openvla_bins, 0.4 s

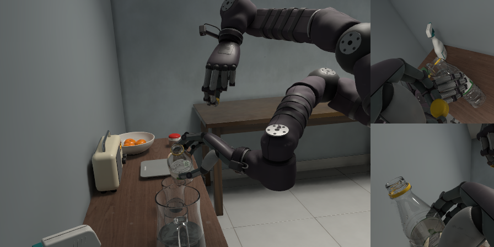R -13 101 831, -81 44 39, -27 -87 42, 49, tips 17 9 140, 21 73 141, 4 74 140, -12 72 136, -28 69 120. L 79 -65 865, -3 93 38, 38 -34 86, 23, tips 15 -22 140, 23 -61 140, 6 -59 140, -9 -36 57, -23 -36 51. Camera 1358, -6 -96 -27

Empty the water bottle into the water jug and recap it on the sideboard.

145 120 156 73 132 142 77 128 128 128 128 128 128 128 128 128 128 128 128 128 128 128 128 128 128 128 128 128 17 128 128 128 128 128 128 128 128 128 128 128 128 128 128 128
